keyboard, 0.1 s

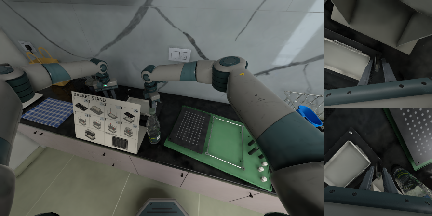R -59 558 519, 0 100 0, 43 0 -90, 29. L -339 557 594, 0 100 0, -95 0 -30, 28. Base. Head 0 46. Camera 1530, 0 72 69, 100 0 0

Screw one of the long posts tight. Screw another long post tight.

R> r1 q12 L> q12
